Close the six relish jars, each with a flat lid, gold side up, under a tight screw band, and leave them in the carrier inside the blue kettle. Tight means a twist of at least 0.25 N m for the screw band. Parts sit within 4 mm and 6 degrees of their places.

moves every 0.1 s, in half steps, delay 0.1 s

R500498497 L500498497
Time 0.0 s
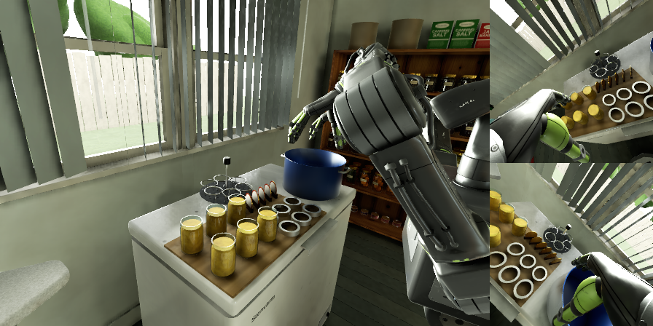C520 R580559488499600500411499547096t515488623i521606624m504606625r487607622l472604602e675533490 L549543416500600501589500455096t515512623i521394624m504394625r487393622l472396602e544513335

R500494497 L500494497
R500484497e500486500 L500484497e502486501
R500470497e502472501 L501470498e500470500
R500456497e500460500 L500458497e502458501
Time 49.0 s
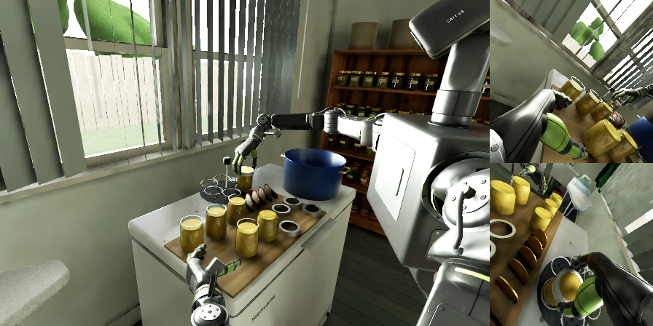C520 R506605514500600500421500439065t515507625i523586626m506587625r490543556l478542551e593546506 L488615388544520587589500455091t515506624i521400626m504400626r488400622l473402606e542596282

R502510497t501513500i499495500m501492499
R502504497t500505500i500498500m500497500
Rt500499500i500501500m500501500
Rt500498500i500503500m500503500
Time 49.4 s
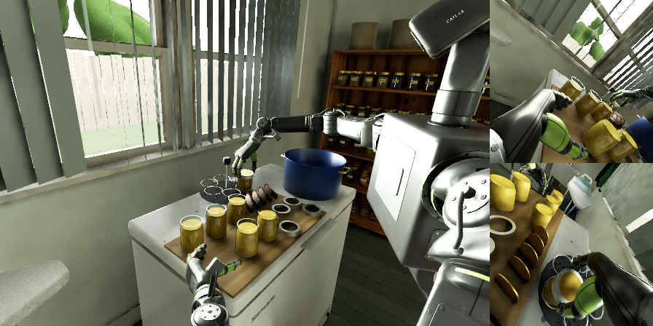C520 R506607514499600500421499439067t515505625i523587626m506587625r490543556l478542551e593547506 L488615388544520587589500455091t515506624i521400626m504400626r488400622l473402606e542596282

Rt500496500i500505500m500505500
Rt500495500i500506500m500505500r500498504l500498504
R502498497t500497500i500503500r500499504l500499503
Rm500501500r500498507l501498506
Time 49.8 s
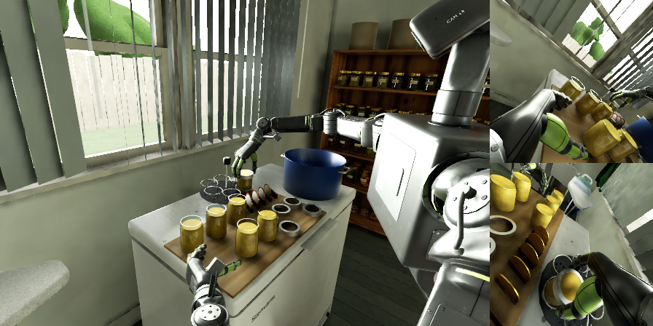C520 R507607514500600500421500439078t515500625i523593626m506593625r490541559l478540553e593547506 L488615388544520587589500455091t515506624i521400626m504400626r488400622l473402606e541596282

R501492498l500500503
R502482497t500503500i500497500m500496500r500499506l501499505
R505466496t500507501r500500503
R513456492500502500500t500503500m500496500r500500503
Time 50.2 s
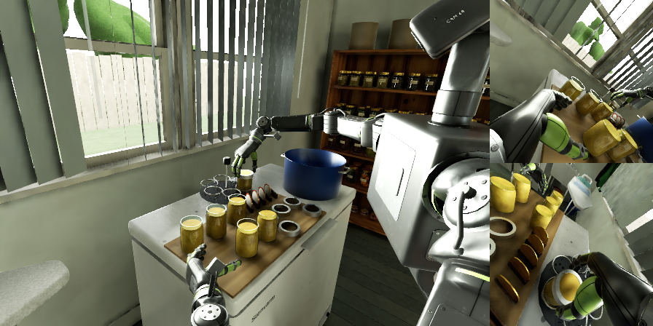C520 R507605514500600500421500439075t515502625i523591626m506592625r490540564l478540558e593546506 L488615388544520587589500455091t515506624i521400626m504400626r488400622l473402606e541596282

R538468478500514500500t500510500i500490500m500488500
R566486464499524502500i500490500m500488500
R590506454494530508500t500509500i500490500m500488500
R595520450491530516500t500509500i500489500m500488500
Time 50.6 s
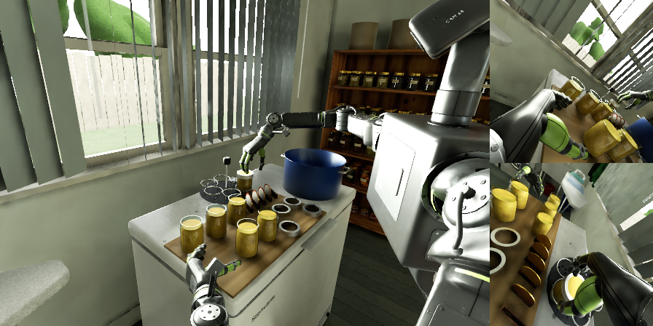C520 R519601507497600499412497452052t515512625i523581626m506579625r490540566l479539559e613543507 L488615388544520587589500455091t515506624i521400626m504400626r488400622l473402606e541596282

R577530459490524517500t500509500i500488500m500488500
R547532472491514516500t500509500i500487500m500489500
R519526487495506511500t500511500i500493500m500494500
R505518496498502503500t500502499i500497499m500498499
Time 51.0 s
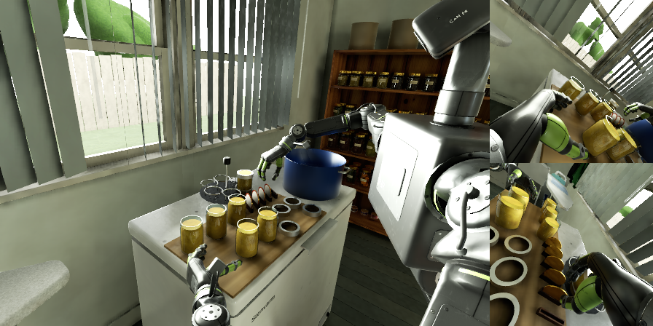C520 R530607501486599495408485463031t515521625i523568626m506566626r490540566l479539559e628540504 L488615388544520587589500455091t515506624i521400626m504400626r488400622l473402606e541596282

Rt501511497i500493498m500494498r500500498l500500499
Rt500504500i500498500m500499500r499500500l500499500
R502498497t500509498i500496499m500496499r500500499l500500499
Rt501515496i499494498m500494498r500500497l500500498
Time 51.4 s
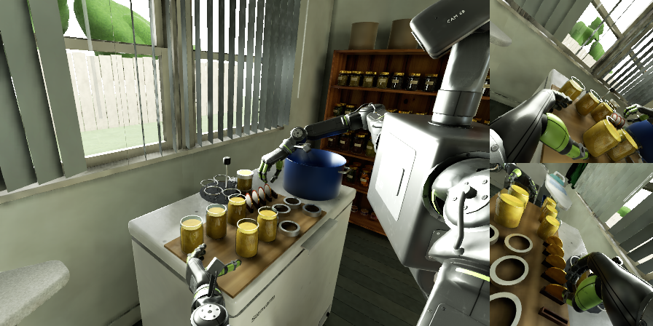C520 R530609501485599494408484464017t516530624i523563625m506563625r490540566l479539559e628539504 L488615388544520587589500455091t515506624i521400626m504400626r488400622l473402606e541596282

Rt499499500i500501500m500502500r500500501l500500501
Rt499495502r500500501
Ri501505502
Rm500502501
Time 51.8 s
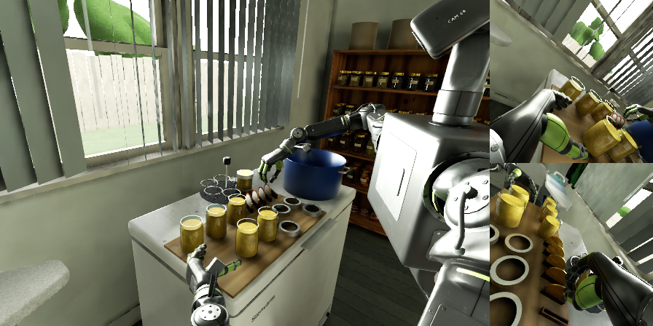C520 R530609501485599494408484464019t515530624i523564625m506564625r490540566l478539560e628540504 L488615388544520587589500455091t515506624i521400626m504400626r488400622l473402606e541596282

Rt500501500
R503506500t500501500i500499500m500499501
R504518501500502500500t500503500i500497500m500496500
R503522500t501504499i500497499m500498499l501500499
R501520498t500504500i500495500m500495500
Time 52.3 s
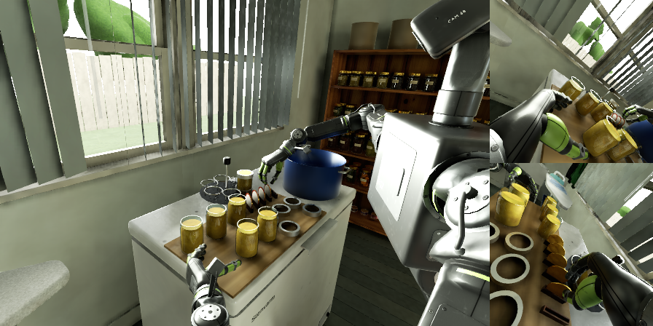C520 R531612502485599494408484465016t515532624i524563626m506562625r490540566l478539560e627540505 L488615388544520587589500455091t515506624i521400626m504400626r488400622l473402606e541596282

R501512498t500502500i500499500m500499500
Rt500505499i499498500m500497500r500500498l500501499
Rt500504500i500495500m500495500r500500501l500500501
Ri500495500r500500501l500500501
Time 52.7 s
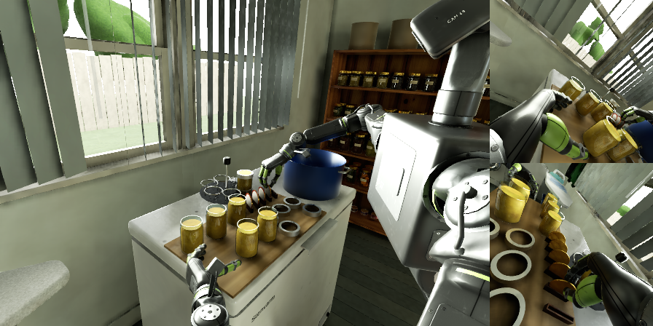C520 R531614502485599494408484465008t515536624i523560625m506559625r490540565l479539559e626540505 L488615388544520587589500455091t515506624i521400626m504400626r488400622l473402606e541596282

Rt500502501i500495500m500495500r500500501
Rt500503500i500495500m500495500
Rt500504500i500495500m500495500
Rt500503499i500499499m500499499
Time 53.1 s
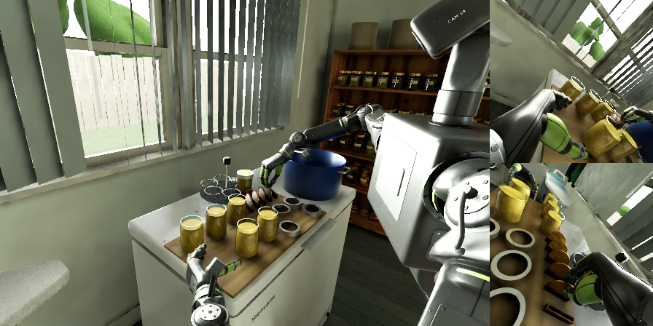C520 R531614502485599494408484465001t515538625i524554626m506554626r490540566l479539560e626540505 L488615388544520587589500455091t515506624i521400626m504400626r488400622l473402606e541596282

Rt501508497i499498498m500498498r500500498l500500498
Rt501513495i499496498m499496497r500500497
R500498497i499495498m499494497l501500497
Ri499494498m499493497r500500497l501501497
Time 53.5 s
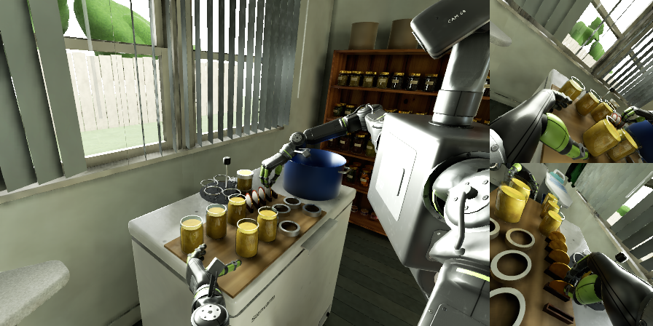C520 R531614502485599494408484465000t515540624i524554625m506554625r490540565l479539558e626540505 L488615388544520587589500455091t515506624i521400626m504400626r488400622l473402606e541596282

Rr500500497
Rr500500497l501500498
Rr500500497l500500498
hold
Rt501512496i498494498r500501497l500500498
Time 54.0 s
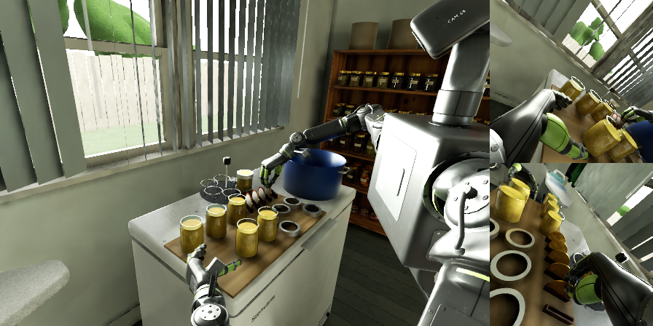C520 R530614502485599494408484465000t515540624i524553625m506553625r490540560l479540554e626540505 L488615388544520587589500455091t515506624i521400626m504400626r488400622l473402606e541596282

R501492498
R502482497l500501498
R502466497503498500500r499501498
R500450493504494501500
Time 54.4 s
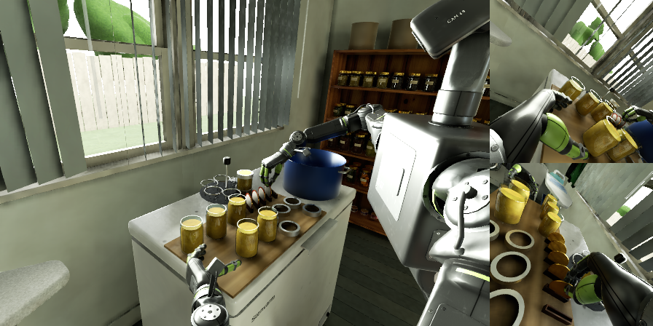C520 R531612502486599494408484464000t515540624i523553625m506553625r491541558l479540552e627540505 L488615388544520587589500455091t515506624i521400626m504400626r488400622l473402606e541596282

R499428477513478499500
R501414461526462499500r500502499l500501499
R500416438536448499500
R499430420541440498500
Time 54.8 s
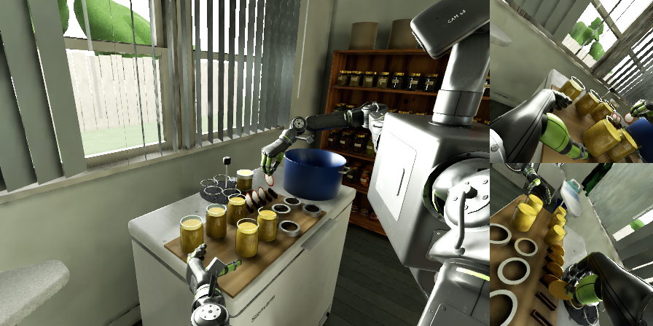C520 R530596497486599506417491444000t515540624i523553625m506553625r490542556l478541551e629539504 L488615388544520587589500455091t515506624i521400626m504400626r488400622l473402606e541596282

R498458400544436497500
R499484383544436497500
R500494374543436499500
R500496374543436499500e405512512 Le500500500
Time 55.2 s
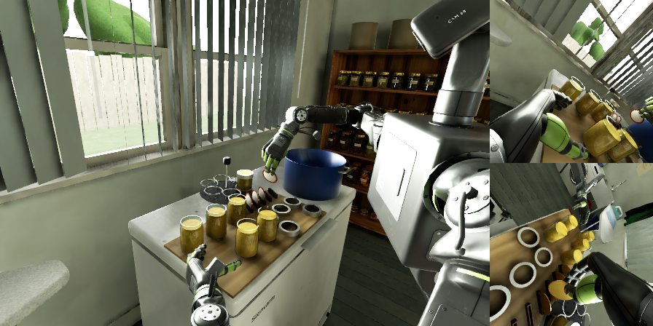C520 R529589475479593530453517414000t515540624i523553625m506553625r490543556l478542551e621540506 L488615388544520587589500455091t515506624i521400626m504400626r488400622l473402606e541596282

R502498375543436499500
R503500376544436497500
R503504376542438496500
R502504378541436498500e324496449
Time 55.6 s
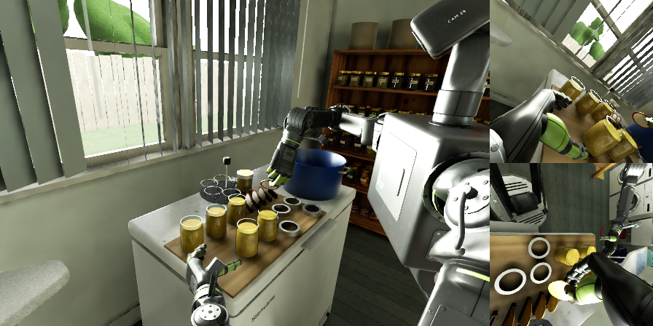C520 R529589445459579545502551414000t515540624i523553625m506553625r490543556l478542551e586543505 L488615388544520587589500455091t515506624i521400626m504400626r488400622l473402606e541596282

R502504378543436499500e319486423
R502504378543436499500
R504508379541436498500
R503512386541438498500
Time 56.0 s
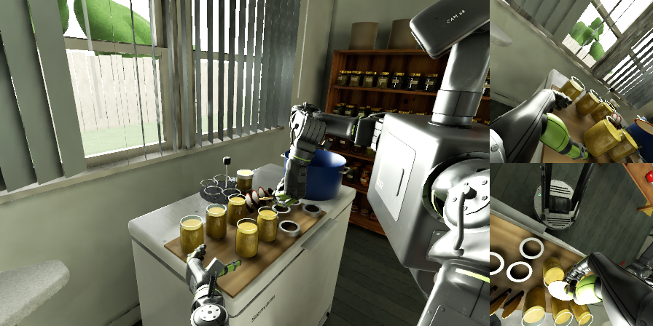C520 R528589422440566545535572440000t515540624i523553625m506553625r490543556l478542551e557541490 L488615388544520587589500455091t515506624i521400626m504400626r488400622l473402606e541596282

R504522406536448499500
R504528434526460499500
R503524465514476498500
R504514488
